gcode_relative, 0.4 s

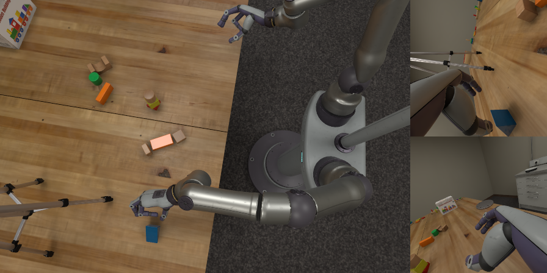R 540 -301 204, 67 47 -58, 59 -81 3, 61, tips 17 12 137, 26 90 138, 5 90 138, -11 30 88. L 718 400 112, 18 65 -74, -98 12 -13, 69, tips 17 -9 137, 26 -94 138, 5 -95 138, -11 -31 88. Camera 528 331 1056, 4 -24 -97, -99 -14 -1

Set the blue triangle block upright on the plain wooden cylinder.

T1 G91 G1 X0.0 Y0.0 Z0.0 A0.0 B0.0 C0.0 S61.2
T2 G91 G1 X-4.6 Y13.6 Z-7.6 A1.8 B1.4 C-0.8 S69.6
